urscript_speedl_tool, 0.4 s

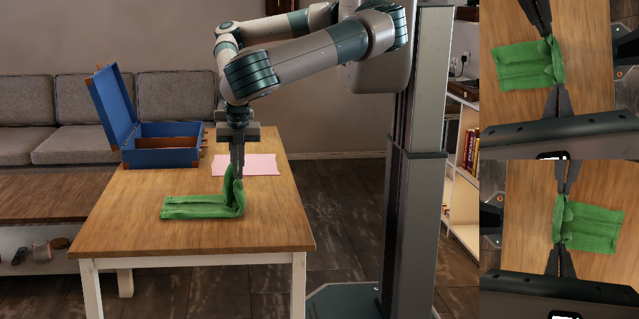R -31 556 1661, -1 99 -14, -100 -1 -3, 4. L -18 556 1524, -2 99 14, 100 2 2, 4. Base. Camera 701, -1 32 95, 100 2 0

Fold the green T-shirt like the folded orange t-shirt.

speedl(in_tool([0.001, 0.091, -0.028, 0.06, 0.00, 0.01]), a=5) # right
rq_move(255) # right
speedl(in_tool([0.007, -0.096, -0.030, -0.06, 0.00, -0.01]), a=5) # left
rq_move(255) # left
set_base([0.000, 0.000, 0.000])
